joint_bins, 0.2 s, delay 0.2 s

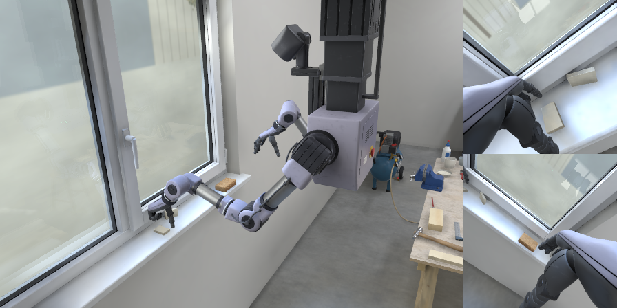R joints 25 36 134 -142 114 -154, 422 -240 221, 0 0 -100, 100 0 0, 96, tips 15 -12 123, 26 105 124, 5 106 125, -16 106 122, -40 102 103. L joints 33 -1 78 -4 -72 4, 663 275 51, 3 1 -100, -100 -8 -4, 62, tips 15 6 124, 25 -98 126, 5 -44 74, -11 -40 66, -27 -37 59. Torso joints 586. Base. Camera -338 1302 875, 49 -79 -36, -86 -51 -5

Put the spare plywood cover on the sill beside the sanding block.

128 128 128 128 128 128 255 128 128 128 128 128 128 128 128 128 128 128 128 128 128 128 128 128 127 128 129 128 165 128 128 128 128 128 128 128 128 128 128 128 128 128 128 128 128 128 128 128
